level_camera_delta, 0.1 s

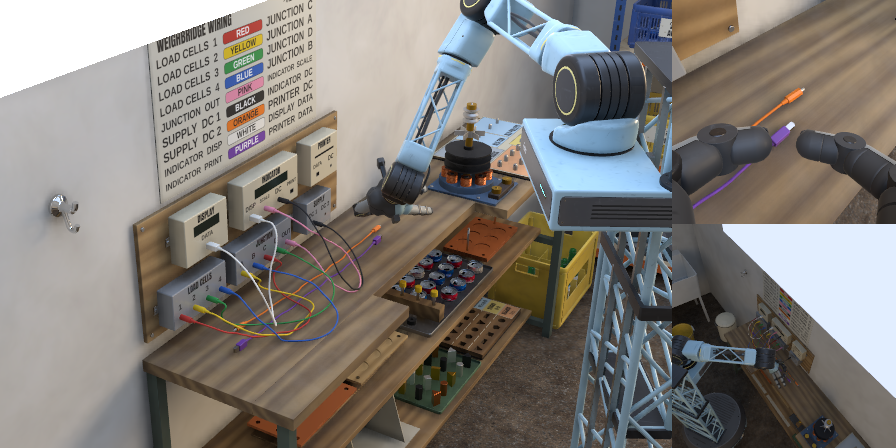R 123 1121 2301, -15 62 77, 96 -8 25, 17, tips 0 -21 157, 30 125 157, 0 19 160, -30 125 157. Base. Camera 2041, 0 45 89, 100 -1 0

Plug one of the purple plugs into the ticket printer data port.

R514520506491518497501t500499501i500500500m500500500r500500500 B500500500
